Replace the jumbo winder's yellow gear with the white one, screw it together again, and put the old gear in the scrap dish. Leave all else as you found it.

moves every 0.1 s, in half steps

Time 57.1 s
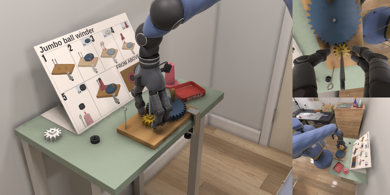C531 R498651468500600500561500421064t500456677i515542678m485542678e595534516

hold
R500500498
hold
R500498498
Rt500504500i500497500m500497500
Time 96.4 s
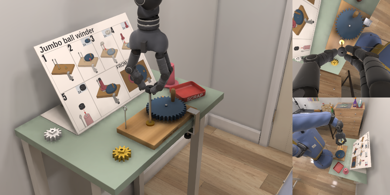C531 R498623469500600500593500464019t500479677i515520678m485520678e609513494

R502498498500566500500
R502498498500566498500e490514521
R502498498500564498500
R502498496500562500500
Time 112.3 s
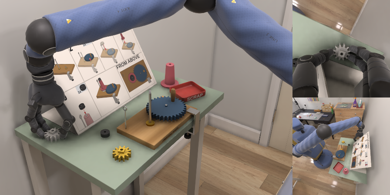C531 R423659458500600500404500529044t500466676i515533678m485532678e535555476

R502466498t500507499i500493499m500494499
R504432498500498502500
R520402496503486510500t500507498
R538392496506472518500t500508498e577426528
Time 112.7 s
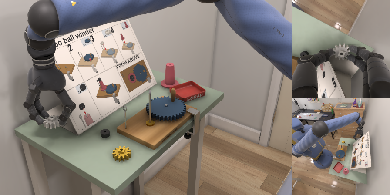C531 R425643458495600501403495522043t500466676i515533678m485531678e540548476

R552414495509460525500e600426558
R559446492511452531500e611442579
R565460491515446533500e617452583
R571458491522442536500e626452576
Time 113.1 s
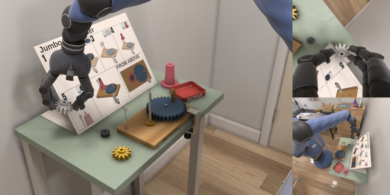C531 R438631457470595506406472483043t500467676i515533678m485531678e564533490

R577454488528438535500e631452563
R584454492533434531500e630456549
R590456497538428520500e624458534
R597460504545422506500e616458514
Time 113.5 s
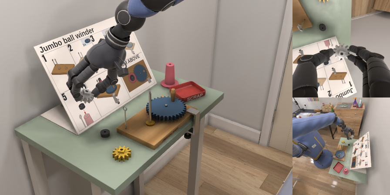C531 R456621457448585508436468431043t500467676i515533678m485531678e593522499

R594468511543420488500e599464500
R586476517537422472500e571470487
R577480522532426463500e548472477
R573484523526428459500e531472467
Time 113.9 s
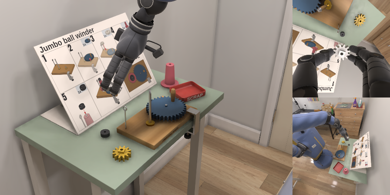C531 R475616461461592506484499401043t500467676i515533678m485531678e611514497

R570486521520428458500e520472460
R570486521516426458500e513470450
R571488523512426459500e506470443
R568490521506426461500e498470438
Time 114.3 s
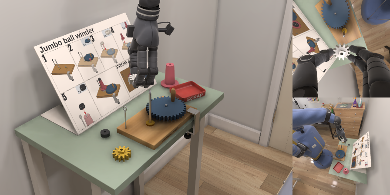C531 R492614466487599501541507409043t500467676i515533678m485531678e616508487

R554506517501442468500e486486461
R531532509500466480500e467514515
R513540505501486488500e466526538
R502522502
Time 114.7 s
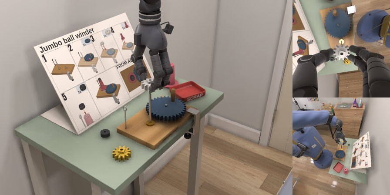C531 R498620469500600500561500421043t500467676i515533678m485531678e613509488

hold
hold
R500498496500500500500
hold
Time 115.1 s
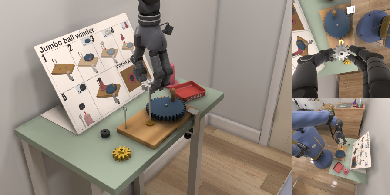C531 R498620469500600500561500421043t500467676i515533678m485531678e612509488

R498502498e492510517
R498506496e488514523
R498508496e488514521
R500508498e492512517
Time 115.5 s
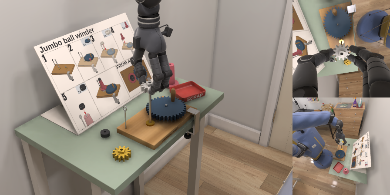C531 R498622468500600500561500421043t500467676i515533678m485531678e610511491

R500508498e492510517
R500510496e491510515
R500510496e493508513
R502510498
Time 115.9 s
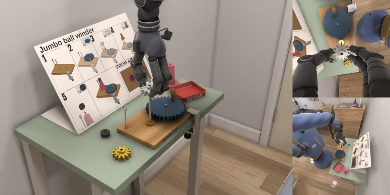C531 R498624468500600500561500421043t500467676i515533678m485531678e609513494

R502508498
R500508498
R500506498
hold
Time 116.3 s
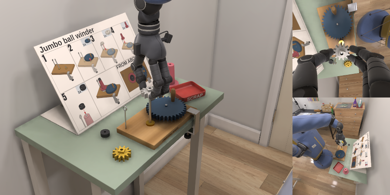C531 R498627469500600500561500421043t500467676i515533678m485531678e608514495

hold
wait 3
R498498496
hold
hold
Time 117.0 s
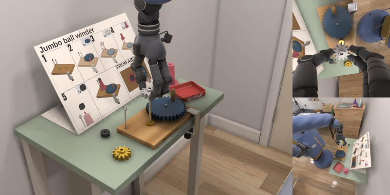C531 R498626468500600500561500421043t500467676i515533678m485531678e608514495

R500522498
R500546498
R500560498
R500560498e476522525
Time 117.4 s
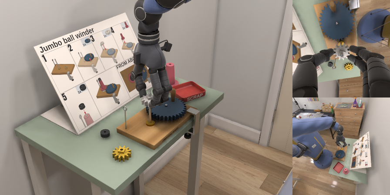C531 R498635469500600500561500421042t500467676i515533678m485531678e605517499

R500560496e476522521
R500556496e476524523
R500546498e480522520
R500532498
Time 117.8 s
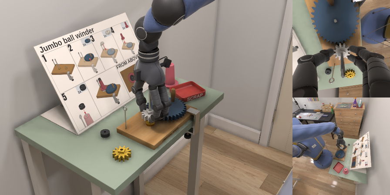C531 R498648469501600500561500421042t500467676i515533678m485531678e600521503

R500524496
R500518496
R500510498
hold
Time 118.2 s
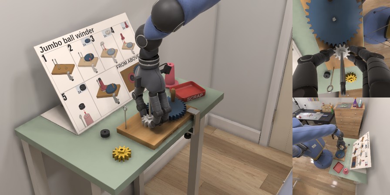C531 R498652469500600500561500421042t500467676i515533678m485531678e598523505

hold
R500498498500498500500t500503499i500496499m500498499
R500492498500496500500t500501500i500499500m500500501
R500472496t500498500i500502500m500502500
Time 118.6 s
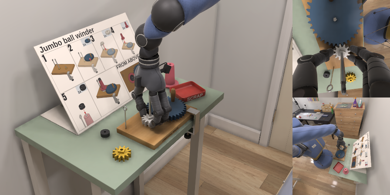C531 R498651469500600500563499422044t500466676i515534678m485532678e598523505

R500446496502502500500t500497500i500503500m500503500
R500412496502504500500t500496500i500504500m500504500e533468469
R500386500500500500500t500494500i500505500m500506500e546458457
R503372506502492502500m500505500e553454450
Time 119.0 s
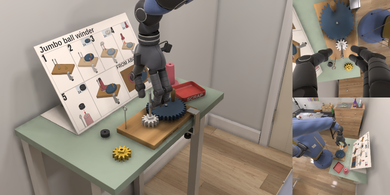C531 R498630469499600500563500422053t500461676i515538678m485537678e606516498

R508378517505480506500i500502500m500504500e553466466
R514420541513456511500e560482496
R521466566520434516500e571490509
R526494578526420517500e583490508
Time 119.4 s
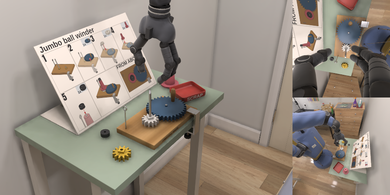C531 R501616480488599508586514451057t500459676i515539678m485539678e620511495

R528498580532416517500
R528500580538416514500
R526500580541418512500e585502509
R526502582545420509500e583506510
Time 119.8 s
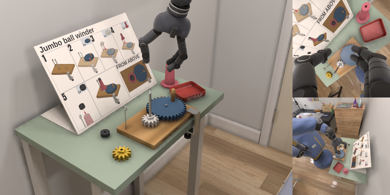C531 R506616499470593521595527517057t500459676i515539678m485539678e639510497

R529502584547420507500e584514518
R528506582545424504500e582524534
R526512578538428502500e577536546
R524520576532430499500e576550561
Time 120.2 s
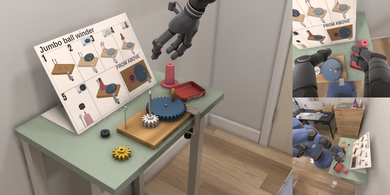C531 R512618517454585526568515572057t500459676i515539678m485539678e657515503

R522524576524430498500e576566573
R522530576516430498500e574576579
R524534574512430501500e572584579
R521534572511430505500e564588576
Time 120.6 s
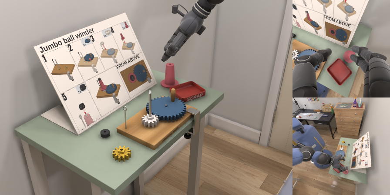C531 R517625534445583508521505598057t500459676i515539678m485539678e672530518

R518528562511440507500e554594577
R513520547509456507500e542596574
R509510525504476504500e525572552
R503504508502490502500e511542529
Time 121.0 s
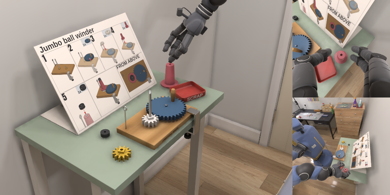C531 R519630543442581495493501600057t500459676i515539678m485539678e680547532

Re505518514
hold
hold
hold
R502530500t500505500i500495500m500495500e503540530
